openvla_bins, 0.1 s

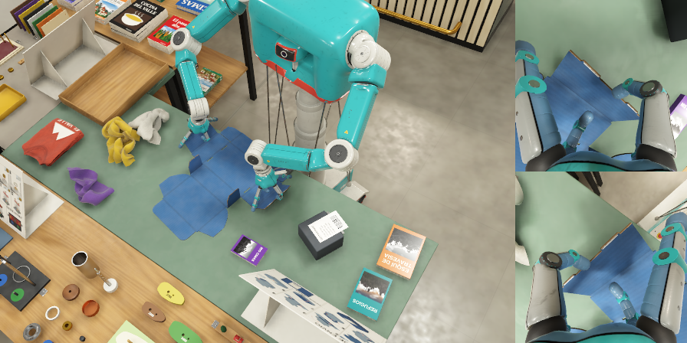R -243 -155 1908, -12 37 92, 68 70 -20, 40, tips 0 -28 112, 96 0 109, 0 25 111, -96 0 109. L 56 87 1708, 27 70 66, 65 37 -66, 40, tips 0 28 112, 96 0 108, 0 -25 111, -97 0 108. Base. Camera 1501, -8 -56 -82

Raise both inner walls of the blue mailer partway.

128 128 128 128 128 128 46 128 128 128 128 128 128 128 128 128 128 128 128 128 128 128 128 128 128 47 128 128 128 128 128 128 128 128 128 128 128 128 128 128 128
